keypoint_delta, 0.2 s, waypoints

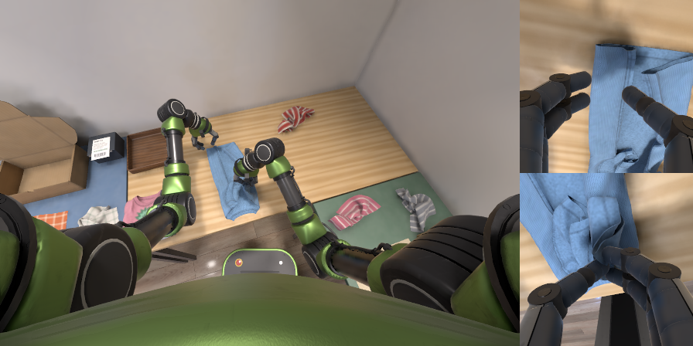R -55 723 324, -7 100 -2, 99 7 8, 0, tips 0 -6 145, 12 4 147, -12 5 147. L -241 739 523, 0 100 0, 94 0 34, 30, tips 0 24 145, 12 -23 147, -12 -23 146. Base. Head 0 63. Camera 829, 0 89 45, 100 0 0

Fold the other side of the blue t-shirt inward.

R517489504523502506523499506t500530480i500476486m500475486 L500500500504500501496500498t500500500i500499500m500500500 B500500500
